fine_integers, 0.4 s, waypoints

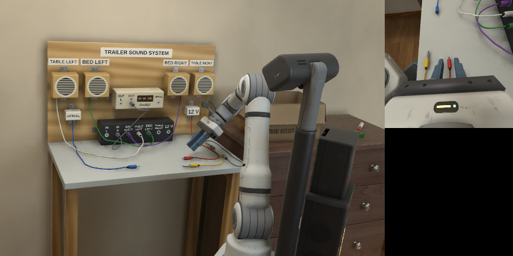R 409 -298 57, 47 53 -71, 76 -66 1, 26. Base. Camera -257 1293 686, 37 -88 -31, -91 -41 9
40891,-29767,5726,-24097,-11048,-9969,2584,0,0,0

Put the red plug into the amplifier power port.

41471,-29116,1697,-24109,-11051,-9965,2584,6,0,0
